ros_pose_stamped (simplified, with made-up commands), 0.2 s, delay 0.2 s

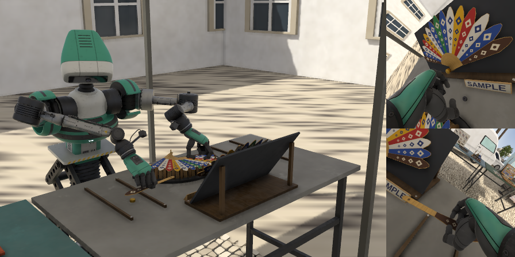R 618 -60 93, 0 15 -99, 99 10 1, 9, tips 18 29 106, 18 62 109, 6 44 69, -10 41 61, -21 40 55. L 577 229 120, 0 0 -100, -76 -65 0, 18, tips 17 -24 106, 17 -70 108, 7 -43 74, -10 -41 66, -21 -39 59. Base. Camera 1880 -886 757, -74 61 -28, 64 77 -1
right_pose: {position: {x: 0.6184, y: -0.0602, z: 0.0931}, orientation: {x: -0.669, y: -0.740, z: -0.053, w: 0.050}}
right_gripper: {position: 0.0092}
right_thumb: {thumb_x: 0.0178, thumb_y: 0.0291, thumb_z: 0.1064}
right_index: {index_x: 0.0182, index_y: 0.0624, index_z: 0.1085}
right_middle: {middle_x: 0.0065, middle_y: 0.0442, middle_z: 0.0686}
right_ring: {ring_x: -0.0096, ring_y: 0.0409, ring_z: 0.0609}
right_little: {little_x: -0.0212, little_y: 0.0401, little_z: 0.0553}
left_pose: {position: {x: 0.5770, y: 0.2288, z: 0.1196}, orientation: {x: -0.908, y: 0.419, z: 0.002, w: 0.001}}
left_gripper: {position: 0.0176}
left_thumb: {thumb_x: 0.0172, thumb_y: -0.0240, thumb_z: 0.1064}
left_index: {index_x: 0.0168, index_y: -0.0698, index_z: 0.1081}
left_middle: {middle_x: 0.0066, middle_y: -0.0434, middle_z: 0.0740}
left_ring: {ring_x: -0.0095, ring_y: -0.0406, ring_z: 0.0656}
left_little: {little_x: -0.0209, little_y: -0.0389, little_z: 0.0594}
base: {forward: 0.0000, left: 0.0000, turn_left: 0.000}

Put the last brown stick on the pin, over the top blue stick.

right_pose: {position: {x: 0.5239, y: 0.0228, z: 0.0920}, orientation: {x: -0.636, y: -0.768, z: -0.047, w: 0.057}}
right_gripper: {position: 0.0060}
right_thumb: {thumb_x: 0.0174, thumb_y: 0.0304, thumb_z: 0.1053}
right_index: {index_x: 0.0187, index_y: 0.0588, index_z: 0.1071}
right_middle: {middle_x: 0.0065, middle_y: 0.0442, middle_z: 0.0685}
right_ring: {ring_x: -0.0097, ring_y: 0.0410, ring_z: 0.0615}
right_little: {little_x: -0.0209, little_y: 0.0400, little_z: 0.0553}
left_pose: {position: {x: 0.5773, y: 0.2289, z: 0.1190}, orientation: {x: -0.908, y: 0.419, z: 0.002, w: 0.001}}
left_gripper: {position: 0.0180}
left_thumb: {thumb_x: 0.0165, thumb_y: -0.0236, thumb_z: 0.1064}
left_index: {index_x: 0.0168, index_y: -0.0694, index_z: 0.1081}
left_middle: {middle_x: 0.0066, middle_y: -0.0435, middle_z: 0.0741}
left_ring: {ring_x: -0.0096, ring_y: -0.0407, ring_z: 0.0652}
left_little: {little_x: -0.0211, little_y: -0.0391, little_z: 0.0591}
